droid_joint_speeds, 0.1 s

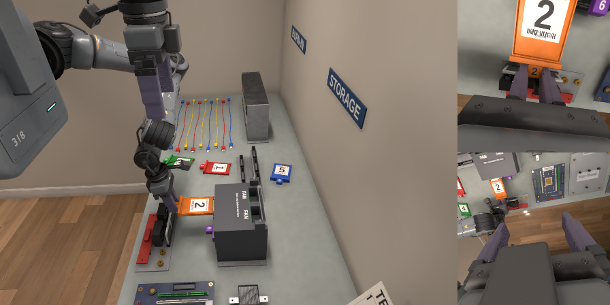R joints 167 14 -135 114 -39 60 -172, 381 -89 597, 0 0 -100, 0 -100 0, 94. L joints 67 33 -110 122 -71 -45 -3, 302 130 121, 21 0 -98, 0 -100 0, 23. Torso joints 686. Base. Camera 496 -559 806, 0 82 -58, 100 -2 -4

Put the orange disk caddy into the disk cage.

[0.00, 0.00, 0.00, -0.01, 0.00, 0.00, -0.01, 0.00, 0.09, 0.05, 0.13, -0.30, 0.16, 0.26, -0.41, 0.85, 0.000, 0.000, 0.000, 0.00]
